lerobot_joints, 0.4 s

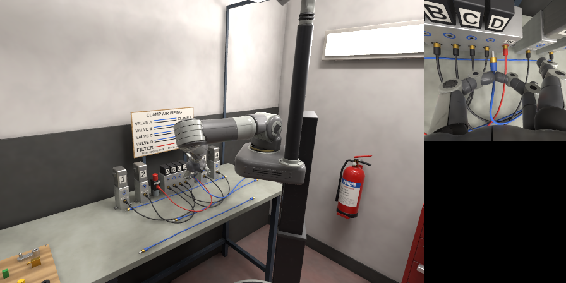R joints -57 86 -62 135 116 42 18, 480 -179 119, 29 -49 -82, -57 -78 26, 0, tips 0 -13 159, 30 94 177, 0 7 164, -30 94 177. Torso joints 990. Base. Camera -36 1106 720, 29 -92 -27, -95 -30 2
{"j1.pos": -56.6, "j2.pos": 85.7, "j3.pos": -62.5, "j4.pos": 134.7, "j5.pos": 116.1, "j6.pos": 42.2, "j7.pos": 17.9, "grip.pos": 0, "thumb_x.pos": 0.0, "thumb_y.pos": -13.3, "thumb_z.pos": 158.7, "index_x.pos": 30.3, "index_y.pos": 94.1, "index_z.pos": 176.7, "middle_x.pos": 0.0, "middle_y.pos": 7.0, "middle_z.pos": 163.7, "ring_x.pos": -30.3, "ring_y.pos": 94.0, "ring_z.pos": 176.6, "t1.pos": 989.7, "forward.pos": 0.0, "left.pos": 0.0, "turn_left.pos": 0.0}

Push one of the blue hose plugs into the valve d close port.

{"j1.pos": -54.9, "j2.pos": 87.8, "j3.pos": -61.7, "j4.pos": 132.0, "j5.pos": 117.7, "j6.pos": 42.5, "j7.pos": 17.8, "grip.pos": 0, "thumb_x.pos": 0.0, "thumb_y.pos": 8.6, "thumb_z.pos": 142.7, "index_x.pos": 30.3, "index_y.pos": 94.3, "index_z.pos": 176.6, "middle_x.pos": 0.0, "middle_y.pos": -28.5, "middle_z.pos": 131.7, "ring_x.pos": -30.3, "ring_y.pos": 94.1, "ring_z.pos": 176.6, "t1.pos": 987.6, "forward.pos": 0.1, "left.pos": 0.0, "turn_left.pos": 0.0}
